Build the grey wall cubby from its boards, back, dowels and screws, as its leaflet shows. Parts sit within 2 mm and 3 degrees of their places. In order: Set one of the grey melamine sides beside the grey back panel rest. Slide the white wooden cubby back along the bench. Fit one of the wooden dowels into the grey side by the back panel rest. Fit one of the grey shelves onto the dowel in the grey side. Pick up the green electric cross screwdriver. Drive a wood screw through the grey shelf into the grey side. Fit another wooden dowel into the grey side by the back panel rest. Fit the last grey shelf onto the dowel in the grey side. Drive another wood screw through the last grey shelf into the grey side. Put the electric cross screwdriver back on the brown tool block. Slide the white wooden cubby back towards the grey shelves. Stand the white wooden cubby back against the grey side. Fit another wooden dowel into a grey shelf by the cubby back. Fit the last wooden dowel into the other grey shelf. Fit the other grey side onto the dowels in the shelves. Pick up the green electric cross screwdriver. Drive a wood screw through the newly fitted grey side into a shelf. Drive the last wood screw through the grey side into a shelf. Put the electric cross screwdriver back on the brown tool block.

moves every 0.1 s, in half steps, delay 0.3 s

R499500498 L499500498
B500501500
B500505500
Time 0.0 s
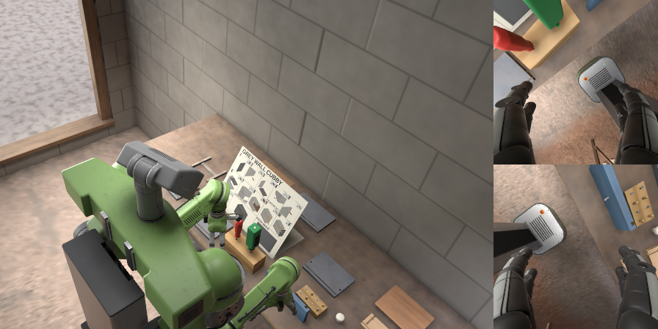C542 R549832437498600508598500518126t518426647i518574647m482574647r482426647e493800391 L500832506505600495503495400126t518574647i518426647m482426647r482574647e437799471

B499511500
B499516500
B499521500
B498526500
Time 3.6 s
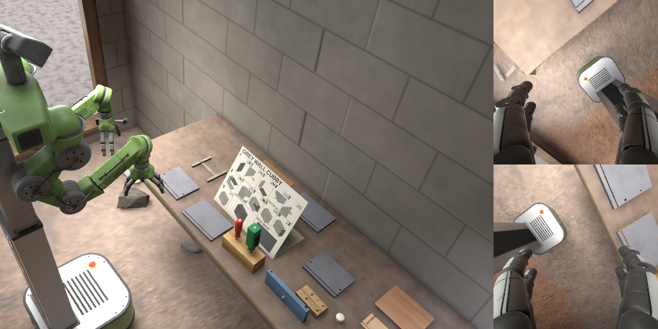C542 R420832568498600508598500518126t518426647i518574647m482574647r482426647e365800520 L371832637505600495503495400126t518574647i518426647m482426647r482574647e309799601

B499512500
B500507500
hold
hold
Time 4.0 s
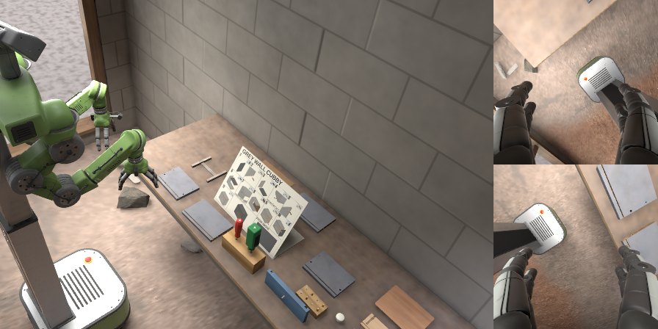C542 R413832575498600508598500518126t518426647i518574647m482574647r482426647e358800527 L365832644505600495503495400126t518574647i518426647m482426647r482574647e302799608

E499500
E487502
E463505
E440507
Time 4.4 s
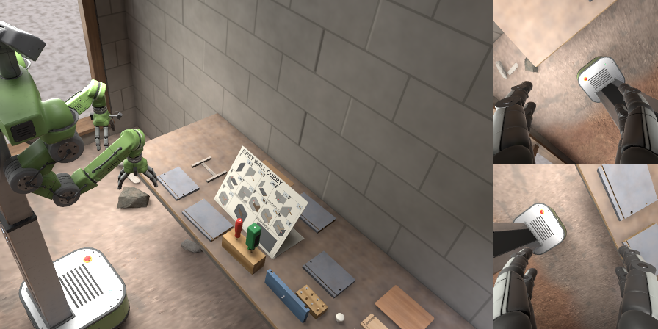C542 R413832575498600508598500518126t518426647i518574647m482574647r482426647e357800529 L364832644505600495503495400126t518574647i518426647m482426647r482574647e301799609

E432508
E447506
hold
hold
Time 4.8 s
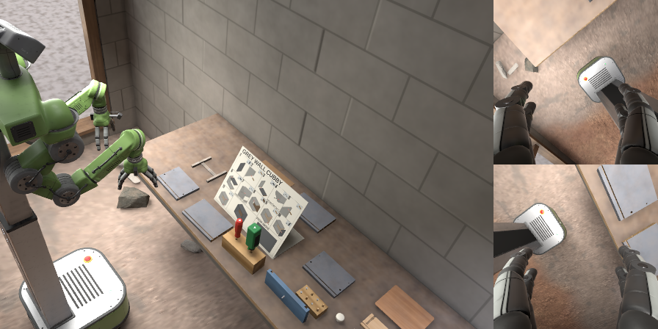C542 R413832575498600508598500518126t518426647i518574647m482574647r482426647e357800529 L364832644505600495503495400126t518574647i518426647m482426647r482574647e301799609

hold
hold
hold
hold
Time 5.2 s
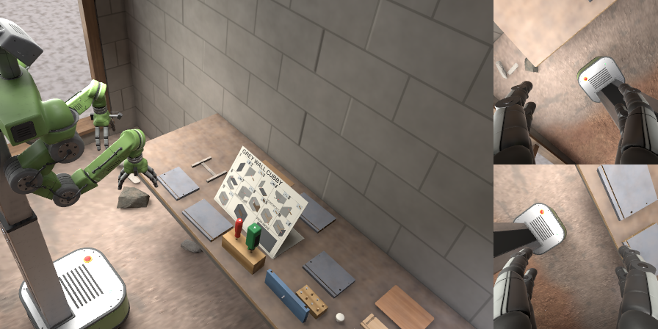C542 R413832575498600508598501518126t518426647i518574647m482574647r482426647e357800529 L364832644505600495503495400126t518574647i518426647m482426647r482574647e301799609

hold
Lt500503499i500497499m500497499r500503499
Lt500511494i500489495m500489495r500511495
Lt500520487i500479488m500479488r500521488
Lt500523483i500476484m500476484r500524484
Lt500516486i500482486m500482486r500518486
Lt500508492
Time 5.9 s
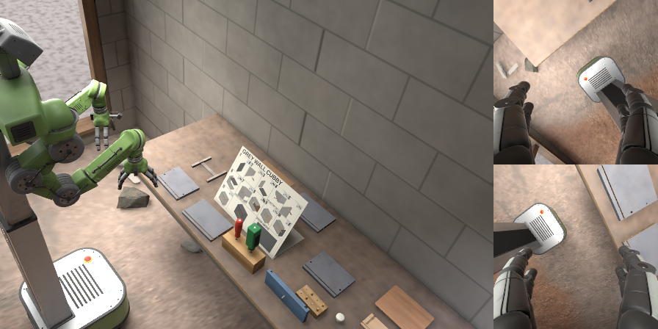C542 R413832575498600508598500518126t518426647i518574647m482574647r482426647e357800529 L364832644505600495503495400126t518581643i518420644m482420644r482580644e301799609

hold
hold
Li500497498m500497498r500503498
hold
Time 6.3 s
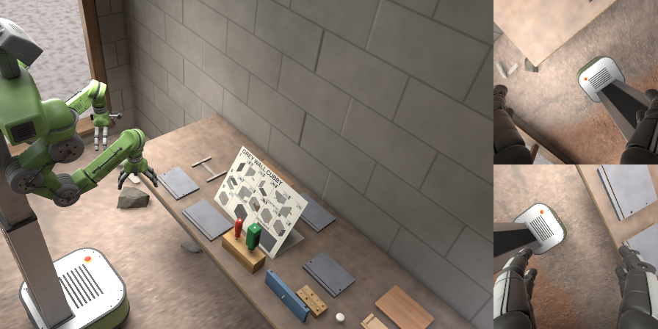C542 R413832575498600508598500518126t518426647i518574647m482574647r482426647e357800529 L364832644505600495503495400126t518601627i518401631m482401631r482599631e301799609

L498500506503502500500
L494502516507504501500
L491502526510504503500
L488502535515506505500
L485500545519510506500
L481500555523512507500e500502500
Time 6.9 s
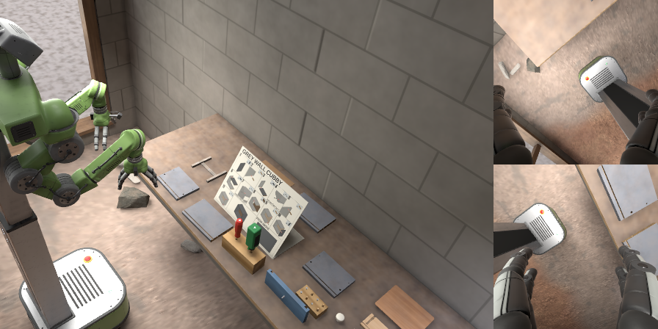C542 R413832575498600508598500518126t518426647i518574647m482574647r482426647e357800529 L364833646504600498501498400126t518601627i518398628m482398628r482602628e301799609

L479498564528512511500e500502500
L477494573532514512500e502504501
L475490581535516514500e502504501
L471484589538518517500
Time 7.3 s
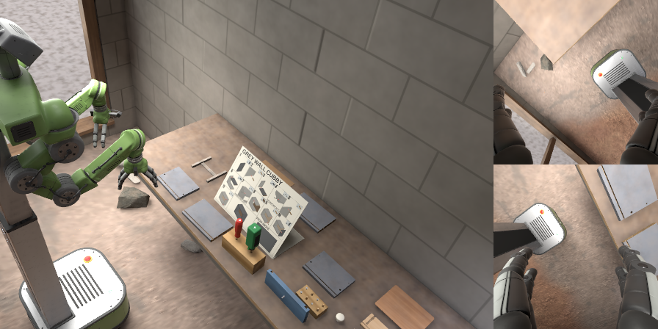C542 R413832575498600508598501518126t518426647i518574647m482574647r482426647e357800529 L361833656500599510494510401126t518601627i518398628m482398628r482602628e301800610

L469474595540520521500
L469464597543522524500
L468456602546524526500e502508501
L468446602548524530500e500506500
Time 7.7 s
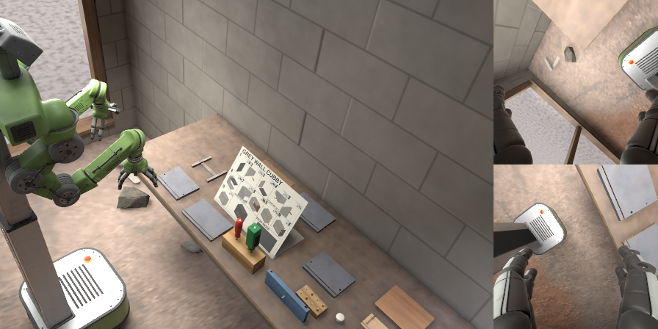C542 R413832575498600508598500518126t518426647i518574647m482574647r482426647e357800529 L355831674493593535480533408126t518601627i518398628m482398628r482602628e302801610

L469432600549524535500e503506503
L473422596551526542500
L478412590550526546500
L484404583552526550500
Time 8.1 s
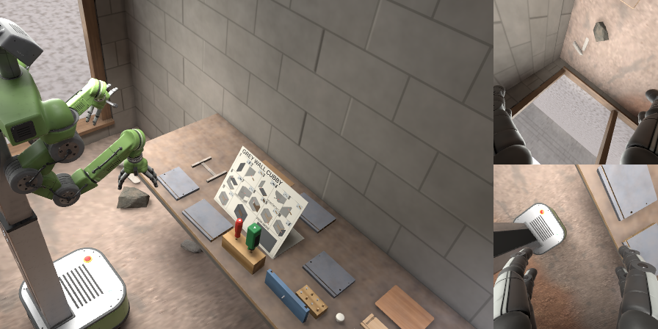C542 R413832575498600508598500518126t518426647i518574647m482574647r482426647e357800529 L348821697484575564457553427126t518601627i518398628m482398628r482602628e303803611

L490398573552526553500
L500392561552526556500
L509390550551524560500
L520394538552522566500
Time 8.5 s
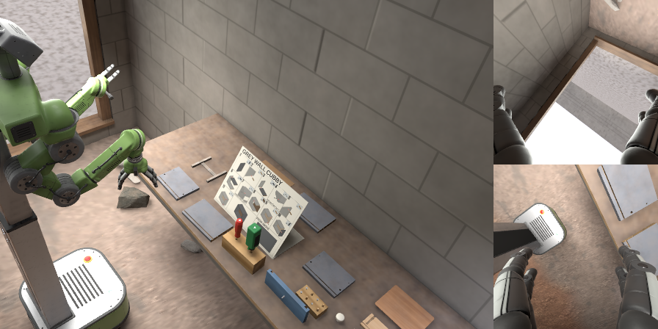C542 R413832575498600508598501518126t518426647i518574647m482574647r482426647e357800529 L343802718479541589427554458126t518601627i518398628m482398628r482602628e304805613

L533398526552522568500
L544406514551522570500
L553420503549520571500
L561436494548520573500
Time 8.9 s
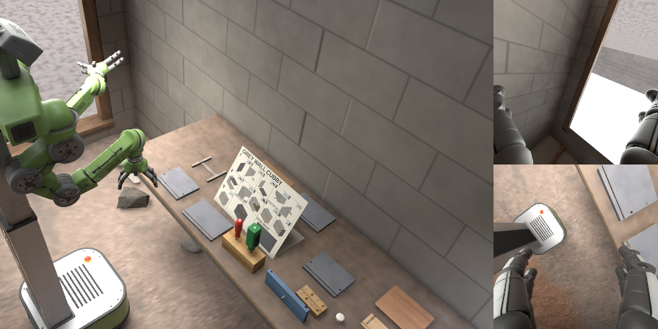C542 R413832575498600508598500518126t518426647i518574647m482574647r482426647e357800529 L345778731488498599404524488126t518601627i518398628m482398628r482602628e305807615

L567454486547520575500
L568472479542520573500
L566494475539520571500
L564510471536520568500
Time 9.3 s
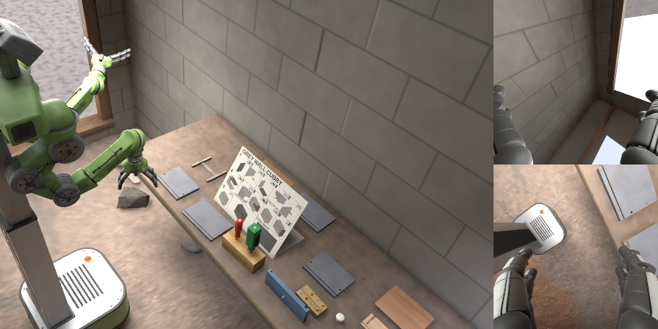C542 R413832575498600508598500518126t518426647i518574647m482574647r482426647e357800529 L357759732513464592404471502126t518601627i518398628m482398628r482602628e306809616

L561524468535522570500
L558530466535522570500
L554536468536518571500
L547542470537516574500
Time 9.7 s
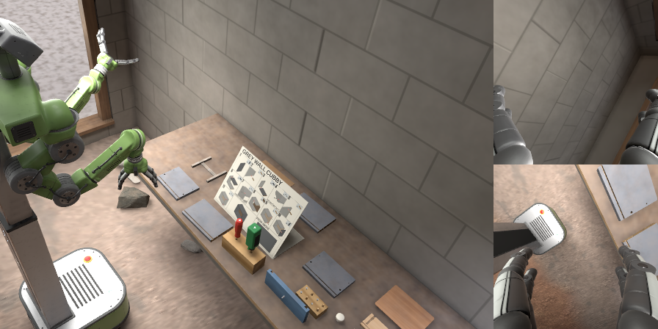C542 R413832575498600508598500518126t518426647i518574647m482574647r482426647e357800529 L373757727547455576433426499126t518601627i518398628m482398628r482602628e305811618

L536548473538516575500
L524556478537514574500
L510560485532512573500
L497562492531510571500
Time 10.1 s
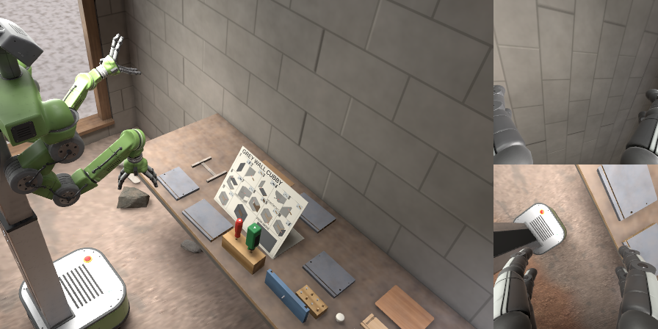C542 R413832575498600508598500518126t518426647i518574647m482574647r482426647e357800529 L386765720576472558479404481126t518601627i518398628m482398628r482602628e306811620

L482560500529508570500
L472558505526508568500
L462552510522506564500
L454548513520504559500
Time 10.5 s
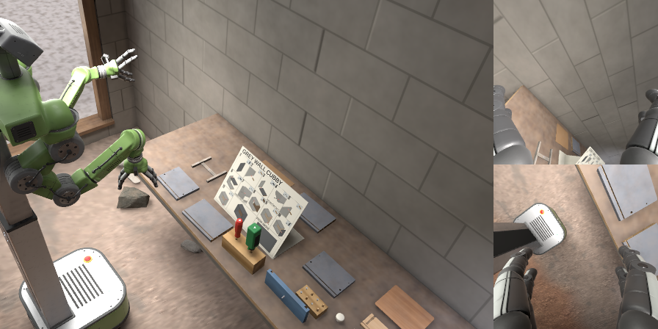C542 R413832575498600508598501518126t518426647i518574647m482574647r482426647e357800529 L389779717588504548528414457126t518601627i518398628m482398628r482602628e306809623

L449542514518502555500
L446534514515502553500
L443528514511500549500
L444522513510500543500
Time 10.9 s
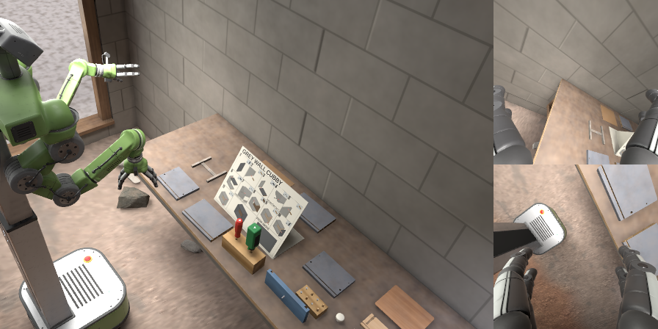C542 R413832575498600508598501518126t518426647i518574647m482574647r482426647e357800529 L381793719580537548560445442126t518601627i518398628m482398628r482602628e307806626

L447518510507500538500
L451512508505498534500
L457508507505498528500
L465506504502500523500
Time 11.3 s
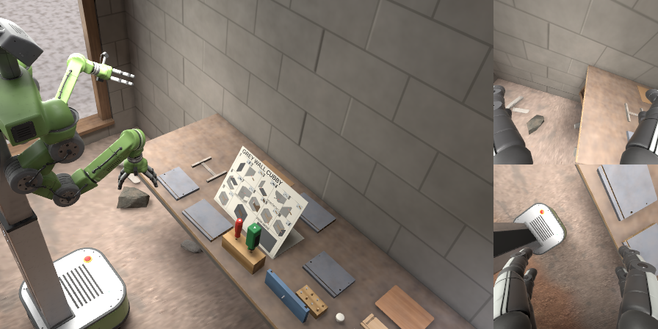C542 R413832575498600508598501518126t518426647i518574647m482574647r482426647e357800529 L368800723563558552574477437126t518601627i518398628m482398628r482602628e307803628

L472504502501500517500
L480502501502498513500
L487500500
hold
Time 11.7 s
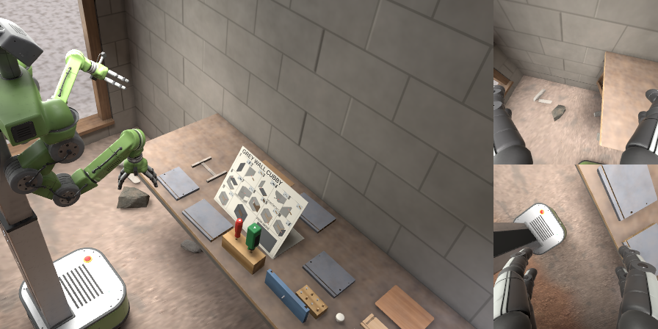C542 R413832575498600508598500518126t518426647i518574647m482574647r482426647e357800529 L359803725549568554577495437126t518601627i518398628m482398628r482602628e307801629

hold
hold
hold
hold
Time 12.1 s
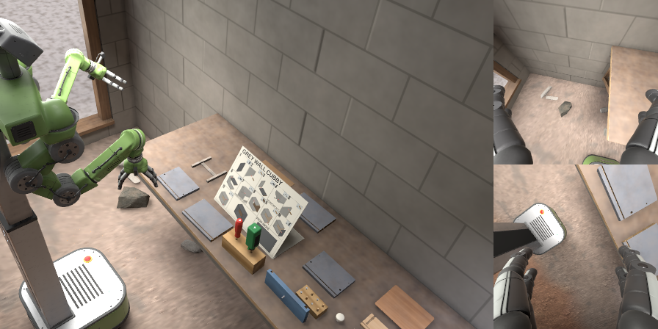C542 R413832575498600508598500518126t518426647i518574647m482574647r482426647e357800529 L356803725544571555578500437126t518601627i518398628m482398628r482602628e307801629

hold
L498496496
Le511540530
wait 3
Rt500494497i500506497m500506497r500494497
Rt500485491i500516492m500516492r500484492
Rt500478485i500524486m500524486r500476486
Rt500479484i500523485m500523485r500477485
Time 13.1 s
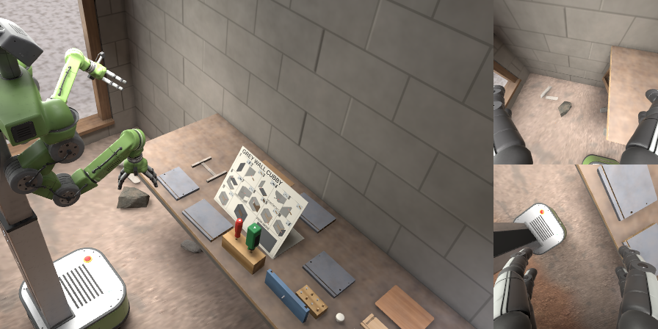C542 R413832575498600508598500518126t518426647i518574647m482574647r482426647e357800529 L356803725545571555578500437126t518601627i518398628m482398628r482602628e307801629

Ri500515488m500515488r500485488
Rt500494494
Ri500503497m500503497r500497497
hold
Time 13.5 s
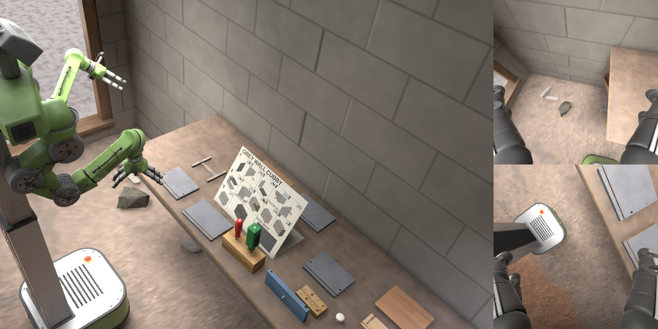C542 R413832575498600508598500518126t518402631i518598633m482598633r482402633e357800529 L356803725545571555578500437126t518601627i518398628m482398628r482602628e307801629

hold
R500500497
R502502494497496497500
R508504491495492496500
R512506489495488493500
R516508487492486491500
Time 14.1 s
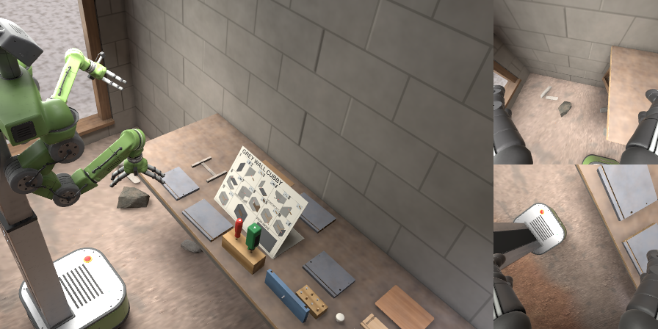C542 R413832575498600508598500518126t518399627i518603628m482603628r482397628e357800529 L356803725545571555578500437126t518601627i518398628m482398628r482602628e307801629

R519510484488482490500
R526510482486478488500e502498501
R531510482486472485500e500498500
R535512480485468484500e500500500 L498500499
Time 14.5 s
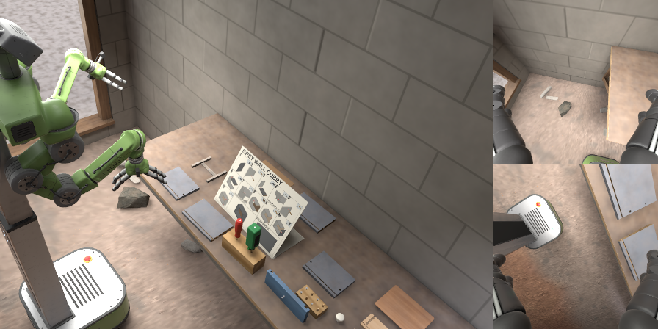C542 R416834573502600504596497526126t518399627i518603628m482603628r482397628e357801529 L356803725545571555578500437126t518601627i518398628m482398628r482602628e307801629

R538510480482466482500e500502497
R544508483480462480500e501502498
R550508485479460479500e501502498
R554504489476456476500e501502498
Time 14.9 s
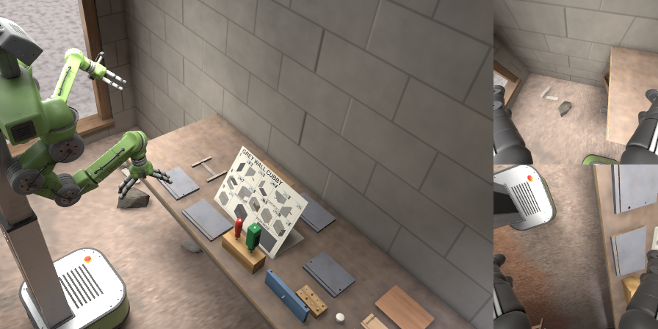C542 R423837569512599494588492546126t518399627i518603628m482603628r482397628e358801529 L356803725545571555578500437126t518601627i518398628m482398628r482602628e307801629

R559500496474452475500e501504498
R561498503471448475500e501502498
R563496509470446474500e501502498
R565492519469442471500e500502497 Le500502500
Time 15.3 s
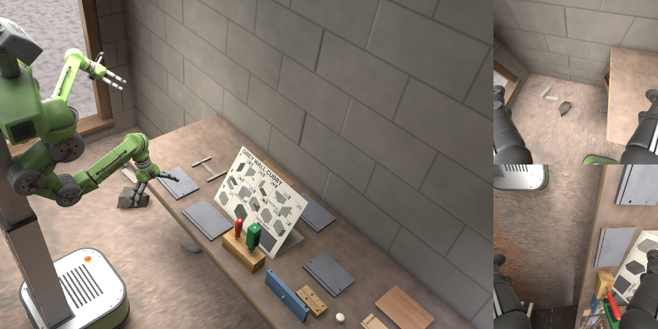C542 R435838566530594485568490572126t518399627i518603628m482603628r482397628e358801529 L356803725545571555578500437126t518601627i518398628m482398628r482602628e307800629

R565488529468440470500e500504497
R560484541465438467500e500504497 Le500502500
R555482553463434466500e500504497
R550478564463432466500e500504497 Le500502500
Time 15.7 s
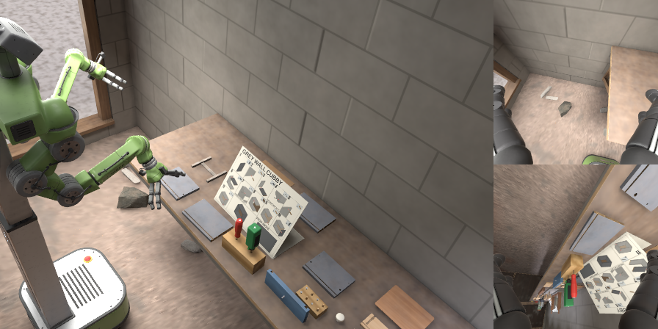C542 R450837569554582482532499595126t518399627i518603628m482603628r482397628e359801529 L356803725545571555578500437126t518601627i518398628m482398628r482602628e307800629

R541476578463432463500e501504498
R529476589463432460500e500504497 Le500502500
R516474598464430459500e500504497
R504472606465430454500e500504497 Le500502500
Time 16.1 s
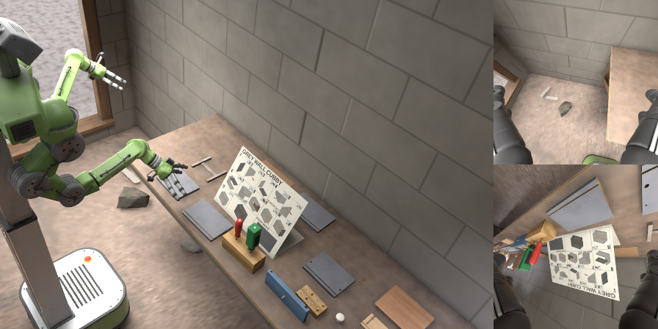C542 R463833580577563494487524596126t518399627i518603628m482603628r482397628e360802530 L356803725545571555578500437126t518601627i518398628m482398628r482602628e307801629

R493468610466430450500e502504501 Le500502500
R480464612466432447500e505504504 Le500502500
R469456613467434443500e508504507
R460446611468436436500e509504511
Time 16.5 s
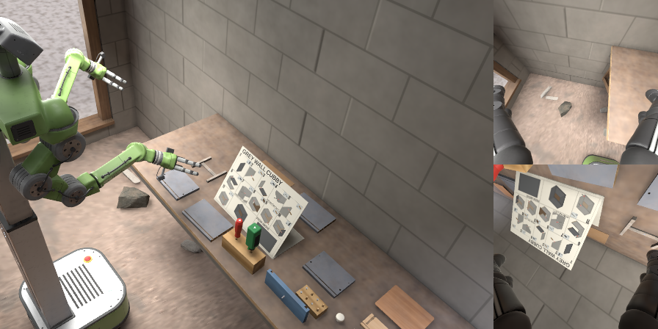C542 R468827603589540523456558569126t518399627i518603628m482603628r482397628e361802530 L356803725545570555578500437126t518601627i518398628m482398628r482602628e307801629

R454438606471438430500e513502516
R448434600473440424500
R440434594474444420500
R435440584473446418500
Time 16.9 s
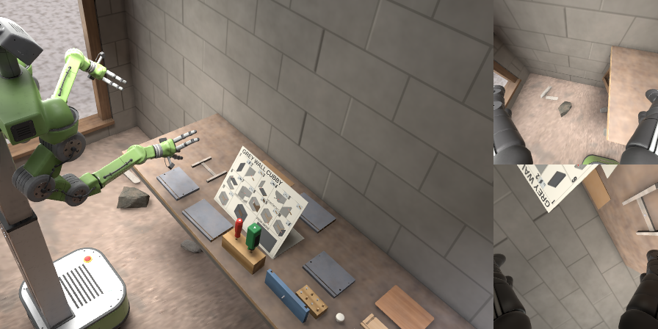C542 R462817629580513558464589529126t518399627i518603628m482603628r482397628e363803532 L356803725545571555578500437126t518601627i518398628m482398628r482602628e307801629

R430452575471448417500
R427468564470448416500
R429488552470450419500
R432508539469450420500
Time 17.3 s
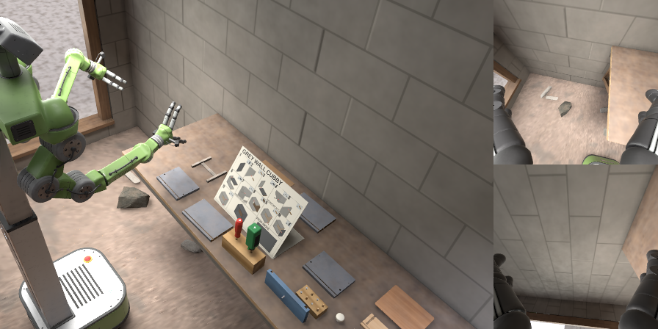C542 R449803650550490586515599503126t518399627i518603628m482603628r482397628e368802538 L356803725544571555578500437126t518601627i518398628m482398628r482602628e307801629

R435526526467450424500
R443538514466450429500
R452548504465450433500
R462556491463450439500
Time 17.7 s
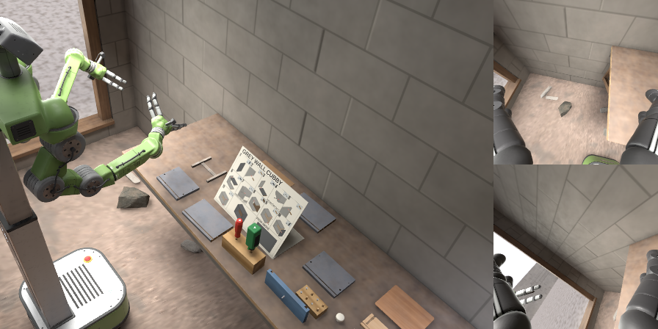C542 R432800663509493599571571499126t518399627i518603628m482603628r482397628e374802544 L356803725545571555578500437126t518601627i518398628m482398628r482602628e307801629

R476560479459454443500
R486558470457456449500
R499552462456460457500
R511546457456464459500
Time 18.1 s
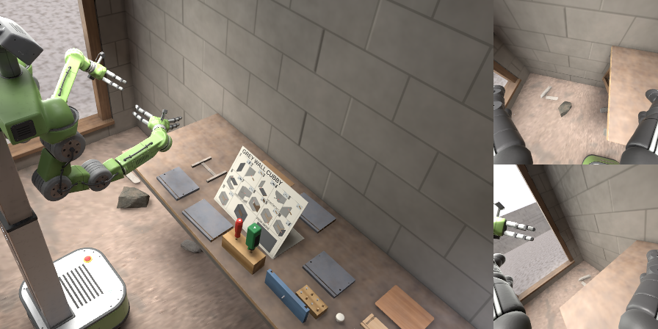C542 R420811665476522595594530517126t518399627i518603628m482603628r482397628e381799550 L356803725545571555578500437126t518601627i518398628m482398628r482602628e307801629

R522540453455468461500
R530530450453474465500
R537518448455478466500e525476532
R543508447458482469500e524480531
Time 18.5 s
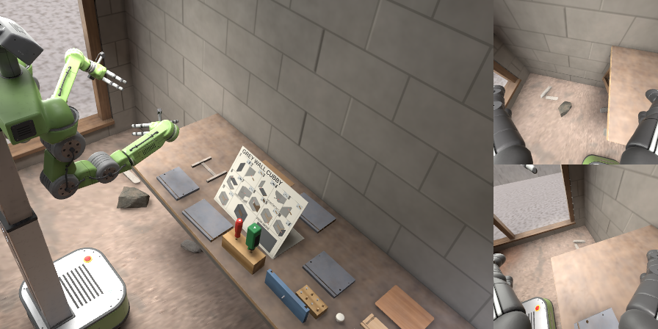C542 R419824657464559573591506540126t518399627i518603628m482603628r482397628e387794557 L356803725545571555578500437126t518601627i518398628m482398628r482602628e307801629

R546500447461486472500e522478530
R546492450463488473500
R543488453466490476500
R542482457470492477500
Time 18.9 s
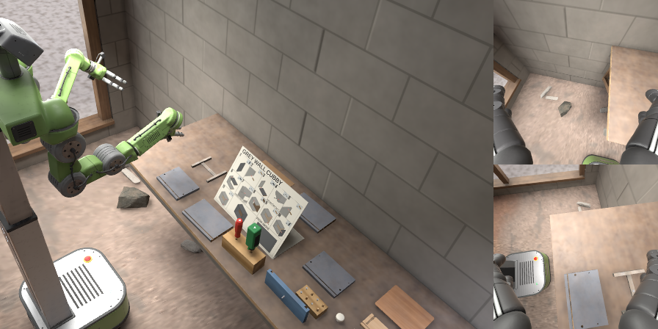C542 R427830645472586543583499555126t518399627i518603628m482603628r482397628e392789563 L356804725545571555578500437126t518601627i518398628m482398628r482602628e307802629

R540480460473496479500
R533478465476496482500e508486515
R528480471481496486500e508494515 Le502496501
R522482477484498488500
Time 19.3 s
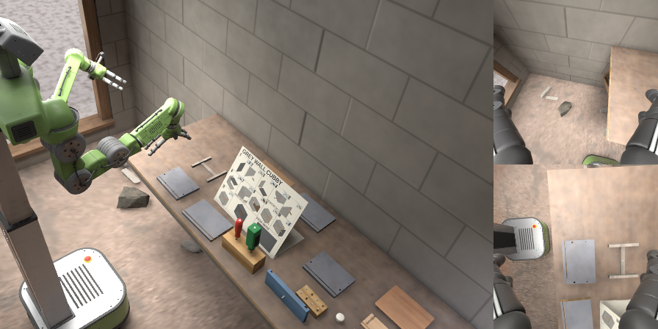C542 R438828634487597519578499563126t518399627i518603628m482603628r482397628e395783567 L356803725545571555578500437126t518601627i518398628m482398628r482602628e307802629

R517484480488500492500
R509490487492500493500
R504496493
R501498496
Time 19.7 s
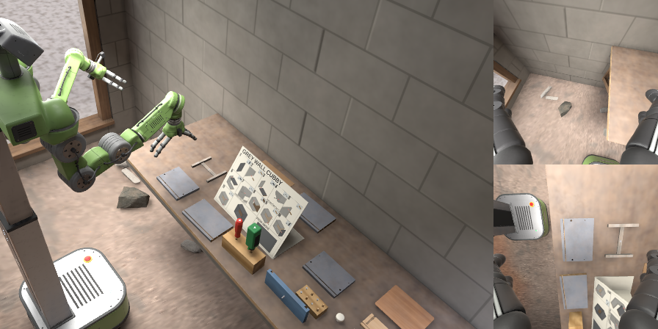C542 R445825628497600504576500565126t518399627i518603628m482603628r482397628e396781569 L356803725545571555578500437126t518601627i518398628m482398628r482602628e307801629

R500498497
hold
hold
hold
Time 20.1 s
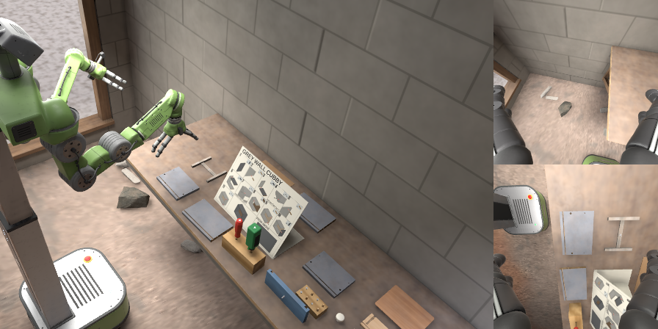C542 R446823626500600500576500565126t518399627i518603628m482603628r482397628e397780570 L356803725545571555578500437126t518601627i518398628m482398628r482602628e307801629

hold
R498498496
R497498495
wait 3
R498552499t500505504i500494504m500494504r500506504
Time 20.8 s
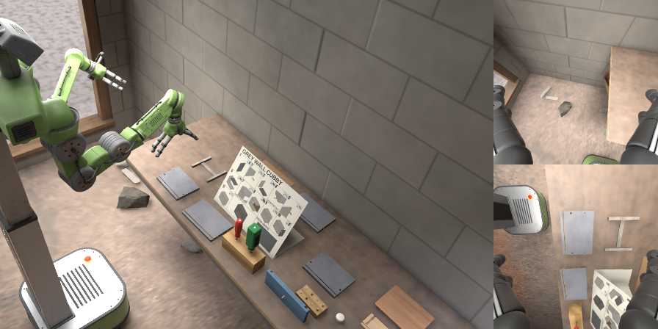C542 R446823626500600500576500565126t518399627i518603628m482603628r482397628e396780570 L356803725545571555578500437126t518601627i518398628m482398628r482602628e307801629

R498608499t500510508i500488507m500488507r500512507
R500628497500498500500t500512510i500487508m500487508r500513508 L500498497
R500628497t500511509i500488508m500488508r500512508
R498628499t500508504i500488506m500488506r500512506
R498618499t500501500i500498501m500498501r500502501
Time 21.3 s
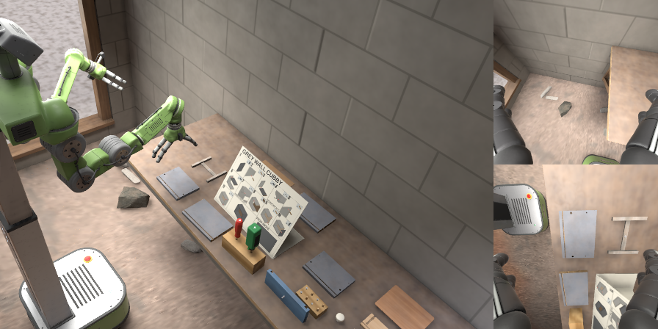C542 R446835626500600500576500564126t518404631i518597632m482597632r482403632e396787569 L355803725545571555578500437126t518601627i518398628m482398628r482602628e307801629

R498572499t500502502i500495503m500495503r500505503e498540499 Le502498501
R498524499t500516507i500474509m500474509r500526509
Rt500498500i500502500m500502500r500498500
R500498497t500502501i500498501m500498501r500502501
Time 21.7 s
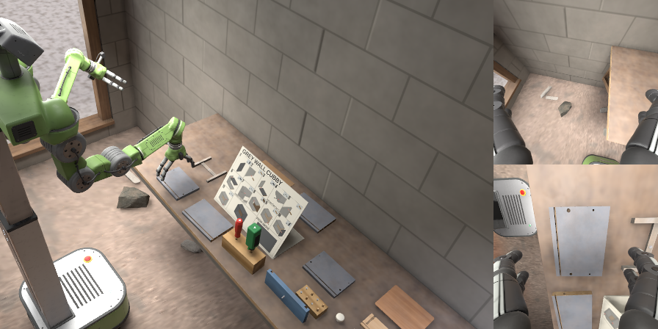C542 R446862626499600499576501565126t518415638i518584640m482584640r482416640e395799568 L356803725545571555578500437126t518601627i518398628m482398628r482602628e307801629

Rt500495499i500511497m500511497r500489497
Rt500498499i500507497m500507497r500493497
Ri500506497m500506497r500494497
hold
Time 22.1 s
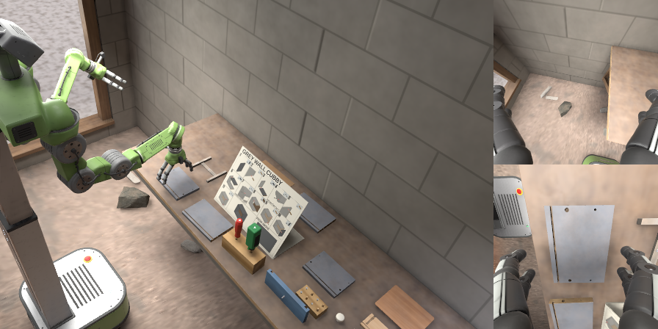C542 R446865626500600500576500565126t518417641i518579643m482579643r482421643e395802568 L356803725545571555578500437126t518601627i518398628m482398628r482602628e307801629

hold
hold
hold
R502522501
